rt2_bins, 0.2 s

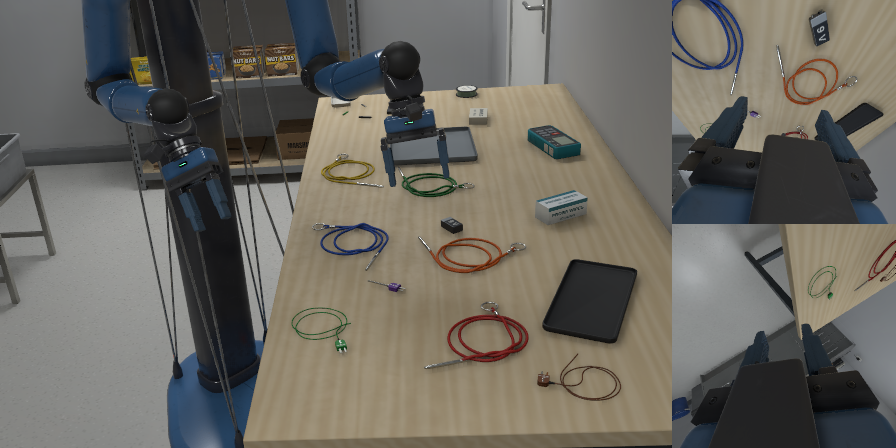R 358 -260 155, 60 -11 -79, 67 62 42, 47. L 528 116 155, 26 -9 -96, 73 66 14, 94. Base. Camera 1501 -929 773, -68 58 -45, 67 74 -8

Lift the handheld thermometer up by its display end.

0 138 137 131 148 130 106 134 126 157 132 139 125 86 0 128 128 128
